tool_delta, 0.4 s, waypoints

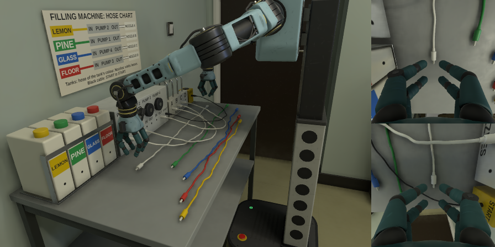R 110 415 1512, -2 100 -5, -89 0 46, 21, tips 19 -18 131, 19 19 131, -19 19 131, -19 -18 131. L -199 417 827, 2 100 5, 91 0 -40, 21, tips 18 19 131, 19 -19 131, -19 -19 131, -19 19 131. Base. Camera 501, -2 37 93, 100 5 0

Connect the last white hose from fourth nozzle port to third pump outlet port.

R536503549499501500501i500500500m500500500r500500500 L538500549500500499501t500500500i500500500m500500500r500501500
